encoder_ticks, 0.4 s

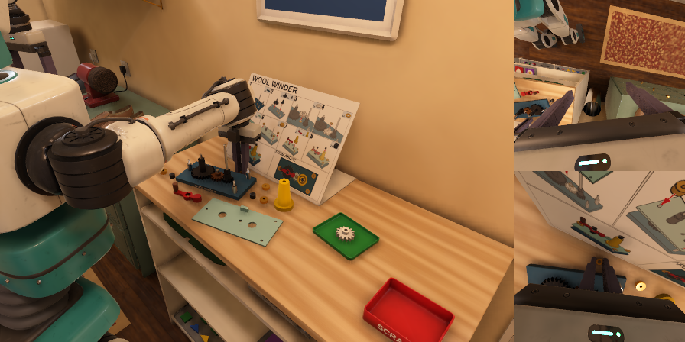R joints 89 10 -114 45 -73 72 34, 610 -135 853, 0 0 -100, -3 -100 0, 15. L joints -12 118 30 110 121 -94 32, 363 369 1133, 0 0 -100, 0 100 0, 128. Torso joints 388. Base. Camera -193 -625 1454, 74 40 -54, 46 -89 -3
3058,2157,750,2558,1219,2871,2438,15,1910,3388,2387,3301,3424,975,2408,128,388,0,0,2048

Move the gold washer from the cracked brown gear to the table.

3056,2160,750,2559,1217,2866,2433,30,1909,3389,2388,3301,3425,976,2408,128,388,0,0,2048
